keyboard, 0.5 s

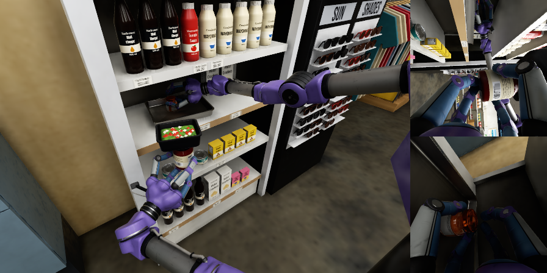R -197 458 997, -96 24 15, 3 -43 90, 49, tips 0 -50 179, 20 0 174, 0 19 174, -26 6 176. L -87 511 533, 45 -14 88, -67 -70 24, 46, tips 0 56 178, 9 0 177, -1 -10 177, -56 -2 178. Camera 1446, -1 59 81, 100 2 0

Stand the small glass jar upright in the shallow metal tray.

R> z60 thumb 0 -16 0 index 36 0 4 middle 0 37 4 ring -35 -6 2 L> x15
